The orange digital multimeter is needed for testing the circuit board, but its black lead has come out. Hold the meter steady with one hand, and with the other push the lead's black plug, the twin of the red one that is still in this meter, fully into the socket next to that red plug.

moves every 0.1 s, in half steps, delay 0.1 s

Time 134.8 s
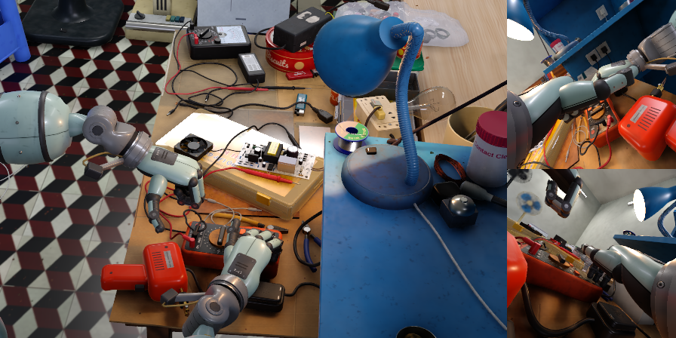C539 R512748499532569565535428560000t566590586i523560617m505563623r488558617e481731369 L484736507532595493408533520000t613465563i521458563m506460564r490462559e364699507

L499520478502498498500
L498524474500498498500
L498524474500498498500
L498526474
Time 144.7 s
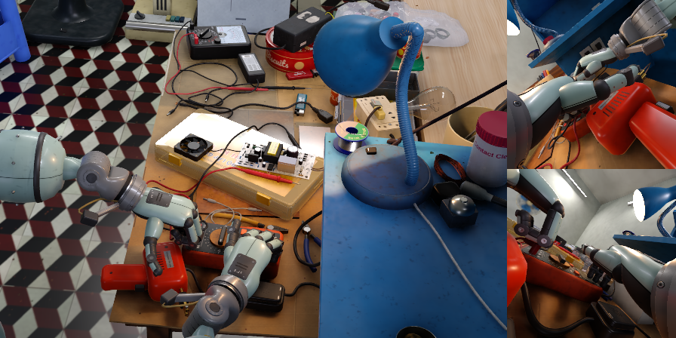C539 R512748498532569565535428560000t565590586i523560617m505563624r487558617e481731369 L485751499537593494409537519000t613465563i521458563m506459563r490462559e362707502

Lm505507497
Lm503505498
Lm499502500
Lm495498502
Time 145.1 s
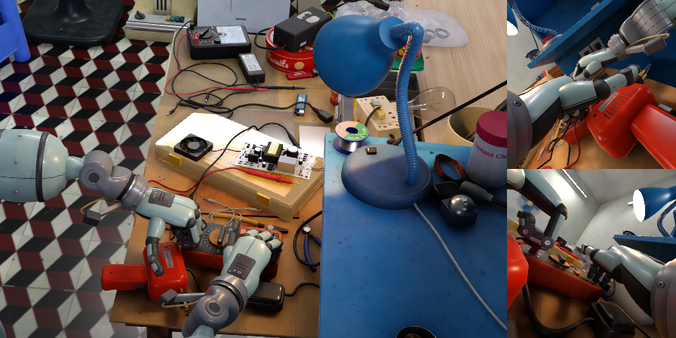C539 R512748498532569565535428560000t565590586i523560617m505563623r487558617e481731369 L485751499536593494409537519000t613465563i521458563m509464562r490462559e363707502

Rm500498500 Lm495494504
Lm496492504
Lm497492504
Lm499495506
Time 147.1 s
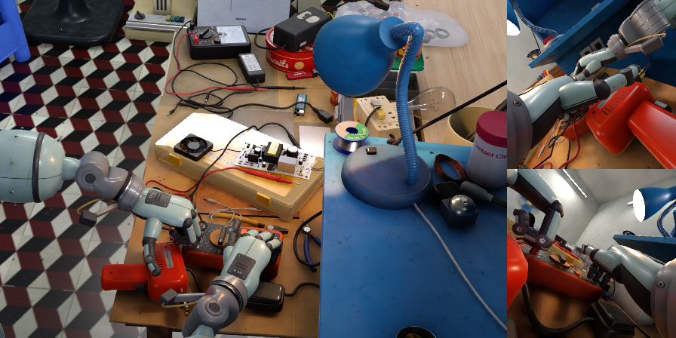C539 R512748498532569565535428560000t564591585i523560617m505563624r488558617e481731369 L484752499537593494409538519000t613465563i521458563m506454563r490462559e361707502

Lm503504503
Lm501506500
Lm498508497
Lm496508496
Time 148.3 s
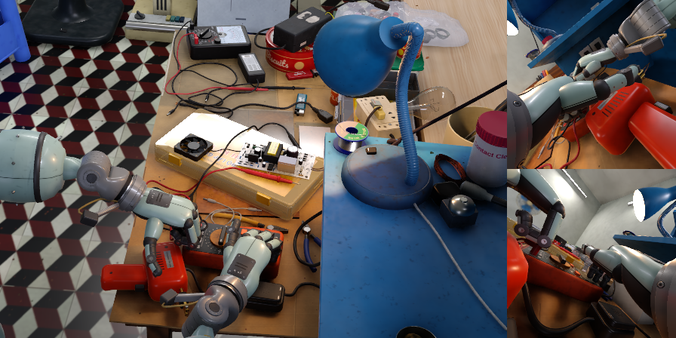C539 R512748498532569565535428560000t564591585i523560617m505563624r488558617e481731369 L484752499537593494409537519000t613465563i521458563m506457562r490462559e362707502

Lm502497506
Lm500502506
Lm497505503
Lm496507500
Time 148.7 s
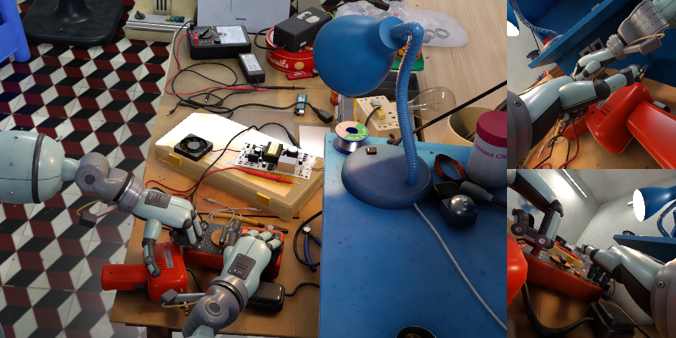C539 R512748498532569565535428560000t564591585i523560617m505563624r488558617e481731369 L484752499537593494409538519000t613465563i521458563m507455564r490462559e361707502

Lm496508497
Lm495508497
Lm496508496
Lm499506497
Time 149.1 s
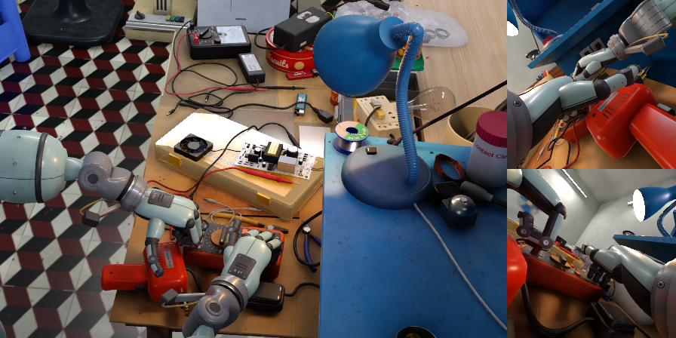C539 R512748498532569565535428560000t564591585i523560617m505563624r488558617e481731369 L485752499537593494409537519000t613465563i521458563m502462562r490462559e362707502

Lm503503499
Lm505499501
Lm505494502
Lm504491504
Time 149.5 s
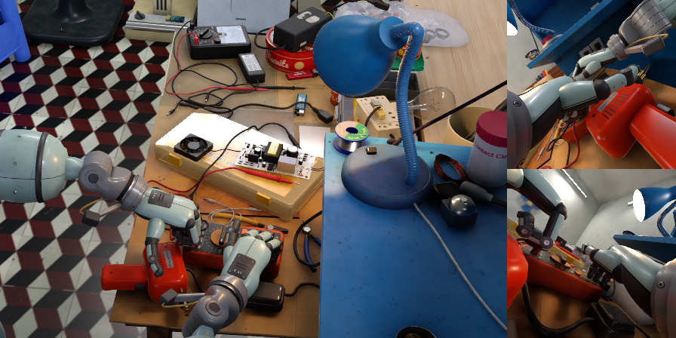C539 R512748498532569565535428560000t564591585i523560617m505563624r488558617e481731369 L484752499536593494409537519000t613465563i521458563m506462562r490462559e362707502

Lm502491503
Lm499494505
Lm497499506
Lm496503505
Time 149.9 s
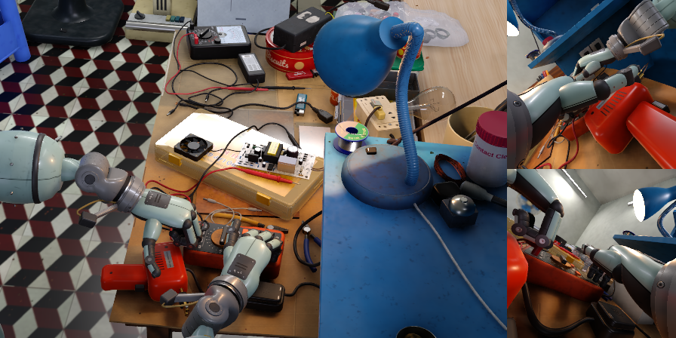C539 R512748498532569565535428560000t564591585i523560617m505563624r488558617e481731369 L484752499537593494409538519000t613465563i521458563m507453563r490462559e361707502

Lm496505502
Lm496507499
Rt499500500 Lm497508497
Lm500508496
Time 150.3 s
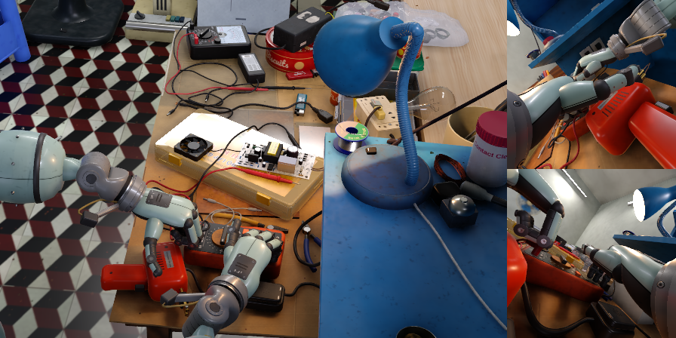C539 R512748498532569565535428560000t564591585i523560617m505563624r488558617e481731369 L485752499537593494409538519000t613465563i521458563m502459563r490462559e362707502

Lm504508496
Lm505506497
Rt501500500 Lm505503499
Lm504498501
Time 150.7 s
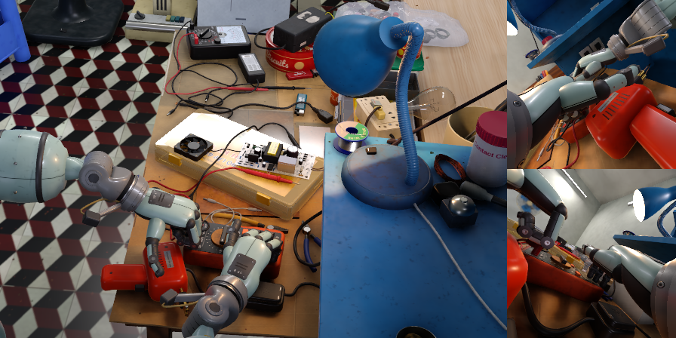C539 R512748498532569565535428560000t563591585i523560617m505563624r488558617e481731369 L485751499536593494409537519000t613465563i521458563m507465562r490462559e363707502

Lm502493503
Lm499492504
Lm496492503
Lm496494505
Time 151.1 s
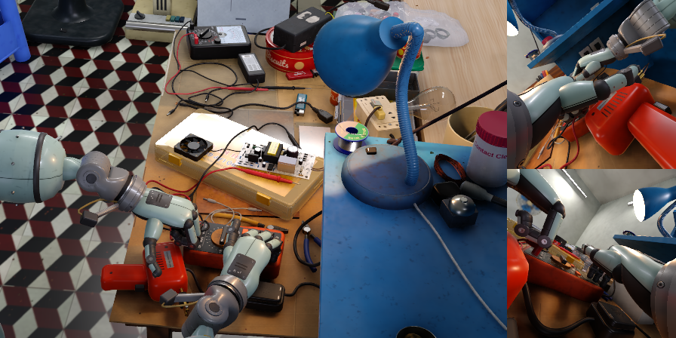C539 R512748498532569565535428560000t564591585i523560617m505563624r488558617e481731369 L484752499537593494409537519000t613465563i521458563m507456562r490462559e361707502

Lm496498506
Lm497502506
Lm498505503
Lm500507500
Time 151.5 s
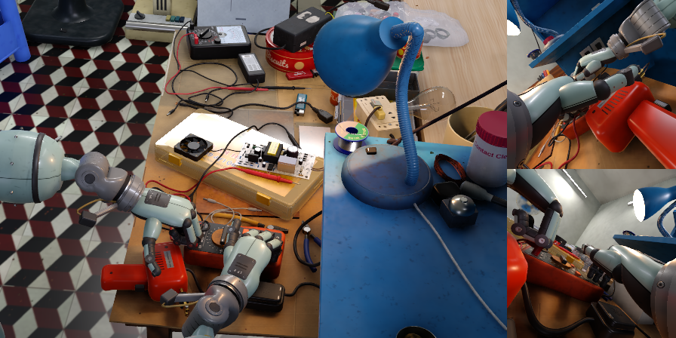C539 R512748498532569565535428560000t564591585i523560617m505563624r488558617e481731369 L484752500537593494409538519000t613465563i521458563m503456564r490462559e361707502

Lm504508497
Lm505508496
Lm505508496
Lm505505497
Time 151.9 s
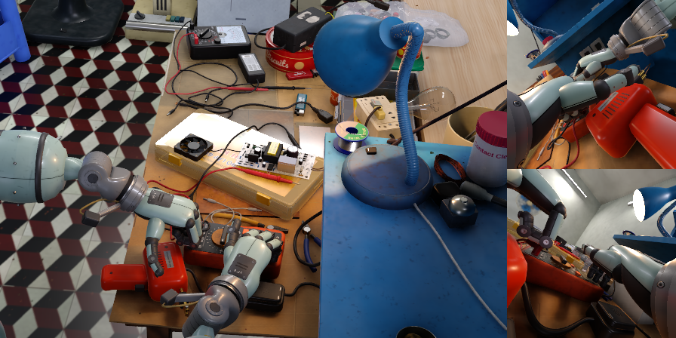C539 R512748498532569565535428560000t564591585i523560617m505563624r488558617e481731369 L485751499537593494409537519000t613465563i521458563m507463562r490462559e362707502

Lm502501499
Lm499497500
Lm495493502
Lm495492503
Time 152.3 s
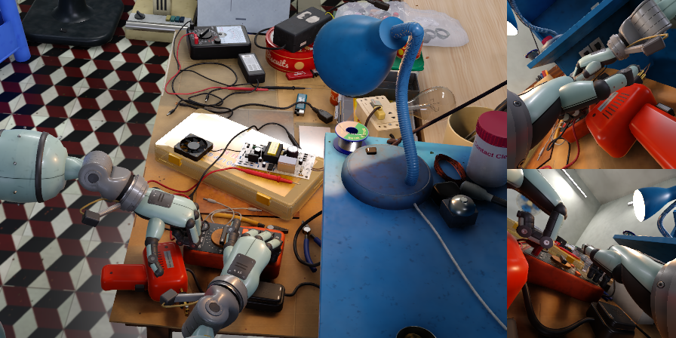C539 R512748498532569565535428560000t564591585i523560617m505563624r488558617e481731369 L484752499536593494409537519000t613465563i521458563m507461562r490462559e362707502

Lm496492504
Lm497495506
Lm499500507
Lm501503505
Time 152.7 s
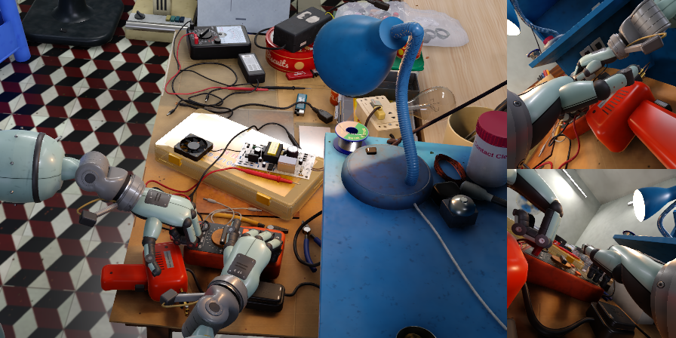C539 R512748498532569565535428560000t564591585i523560617m505563624r488558617e481731369 L484752500537593494409538519000t613465563i521458563m502454564r490462559e361707502

Lm504506501
Lm504507498
Lm505508497
Lm505507496
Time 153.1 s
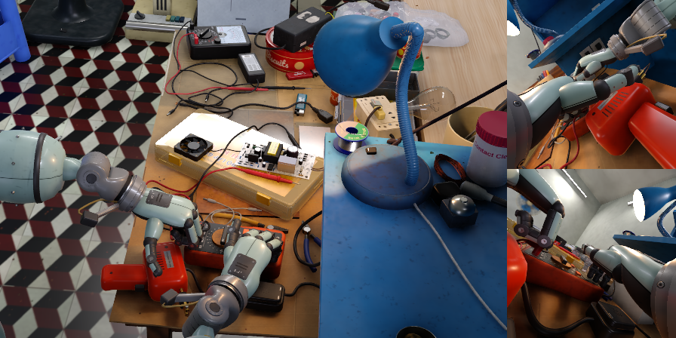C539 R512748498532569565535428560000t564591585i523560617m505563624r488558617e481731369 L485752499537593494409538519000t613465563i521458563m507460563r490462559e362707502

Lm503507497
Lm499505497
Lm495502499
L489528496m495497500
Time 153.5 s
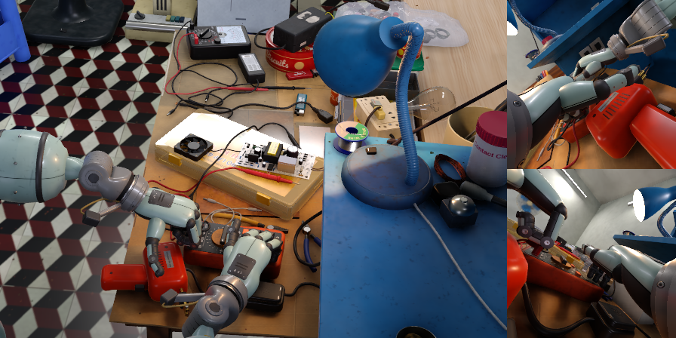C539 R512748498532569565535428560000t564591585i523560617m505563624r488558617e481731369 L485751499536593494409537519000t613465563i521458563m507464562r490462559e363707502

L489520496m496493502
L493510495m497491504
L497500497m499492503
L501490496m501495504
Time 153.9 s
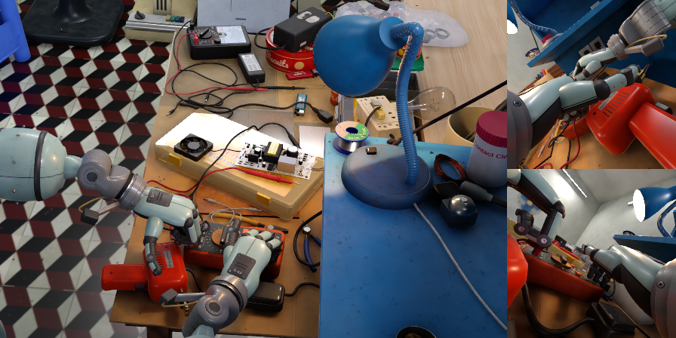C539 R512748498532569565535428560000t564591585i523560617m505563623r488558617e481731369 L484751499535594493408535519000t613465563i521458563m503455564r490462559e362706503

Rm500498500 L503482495m504501503
L502478498m503505500
Rt501499500 L498482498m501506498
L498488498
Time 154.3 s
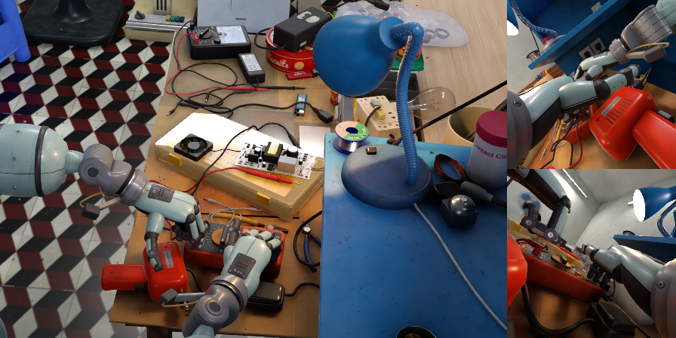C539 R512748498532569565535428560000t564591585i523560617m505563624r488558617e481731369 L484748499534594493408535519000t613465563i521458563m506458566r490462559e362705503

hold
hold
hold
hold
Rt499501500
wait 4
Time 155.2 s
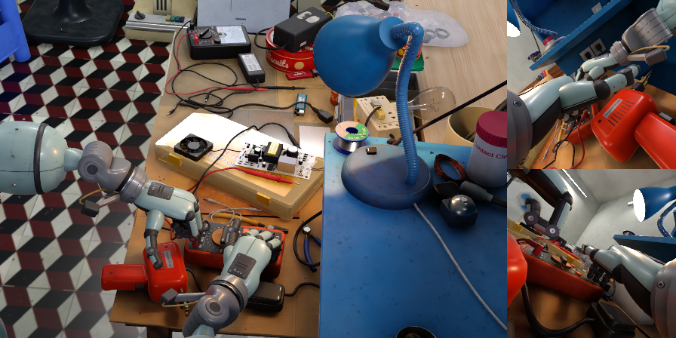C539 R512748498532569565535428560000t564591585i523560617m505563624r488558617e481731369 L484748499534594493408535519000t613465563i521458563m505460564r490462559e362705504

Rm500497499
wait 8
L503500503
L504500509
L507500515
L508502519e529498502
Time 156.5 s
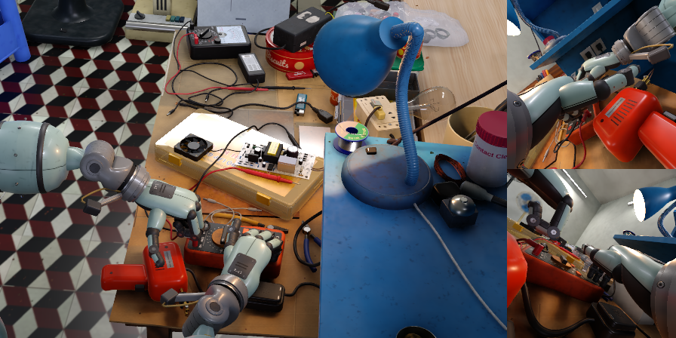C539 R512748498532569565535428560000t564591585i523560617m505563624r488558617e481731369 L485748501534594493408535519000t613465563i521458563m505460564r490462559e363705504

L507506513
L502512508
L500512502
L500508500
